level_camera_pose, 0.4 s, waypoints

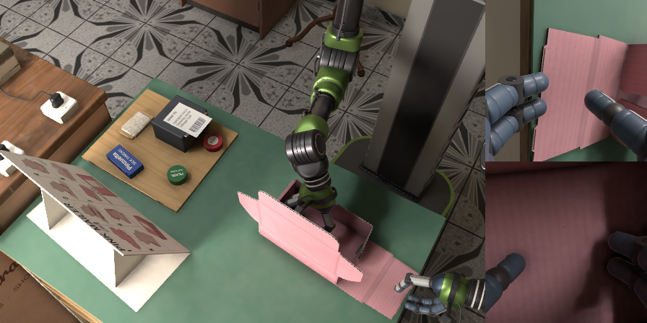R 113 1167 577, -22 95 -21, -78 -4 62, 67, tips 0 -42 145, 12 42 147, -12 41 147. L 331 1150 387, -63 75 19, -64 -64 43, 29, tips 0 24 145, 12 -22 147, -12 -23 146. Base. Camera 1989, -3 83 55, 100 4 0
R528792394478595479422496562067t500500500i500500500m500500500 L583787347437575519436436543029t500500500i500500500m500500500 B500500500

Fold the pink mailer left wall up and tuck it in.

R528795394478596480422495562076t500491501m500500501 L581790348437576518436436543030i500499500 B500500501
